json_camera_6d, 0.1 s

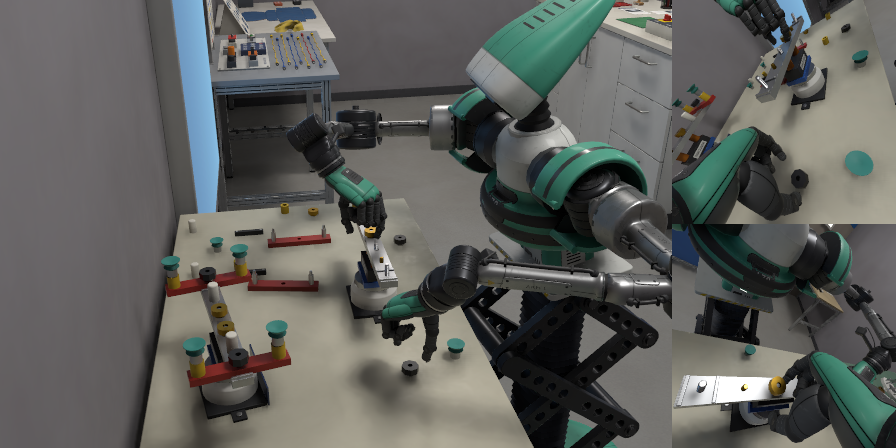R 53 11 1411, 3 90 44, 91 16 -38, 25, tips 15 20 124, 15 78 126, 6 43 74, -10 41 67, -22 39 60. L 130 210 1216, 3 90 44, 71 29 -64, 31, tips 15 -15 125, 15 -78 126, 6 -43 74, -10 -40 66, -21 -39 60. Base. Camera 786, -3 -90 -44
{"right": {"position": [0.053, 0.011, 1.411], "rotation": [0.408, -0.414, 0.814, 0.913, 0.158, -0.377], "gripper": 0.025, "thumb": [0.015, 0.020, 0.124], "index": [0.015, 0.078, 0.126], "middle": [0.006, 0.043, 0.074], "ring": [-0.010, 0.041, 0.067], "little": [-0.022, 0.039, 0.060]}, "left": {"position": [0.130, 0.210, 1.216], "rotation": [0.701, -0.333, 0.631, 0.713, 0.294, -0.637], "gripper": 0.031, "thumb": [0.015, -0.015, 0.125], "index": [0.015, -0.078, 0.126], "middle": [0.006, -0.043, 0.074], "ring": [-0.010, -0.040, 0.066], "little": [-0.021, -0.039, 0.060]}, "base": [0.000, 0.000, 0.000]}

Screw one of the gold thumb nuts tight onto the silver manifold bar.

{"right": {"position": [0.056, 0.017, 1.402], "rotation": [0.413, -0.412, 0.812, 0.910, 0.161, -0.382], "gripper": 0.023, "thumb": [0.016, 0.021, 0.124], "index": [0.015, 0.073, 0.125], "middle": [0.006, 0.044, 0.074], "ring": [-0.010, 0.041, 0.066], "little": [-0.021, 0.039, 0.060]}, "left": {"position": [0.128, 0.210, 1.216], "rotation": [0.701, -0.334, 0.630, 0.713, 0.294, -0.637], "gripper": 0.031, "thumb": [0.015, -0.015, 0.125], "index": [0.015, -0.078, 0.126], "middle": [0.006, -0.044, 0.074], "ring": [-0.010, -0.040, 0.066], "little": [-0.021, -0.039, 0.060]}, "base": [0.001, 0.000, 0.000]}
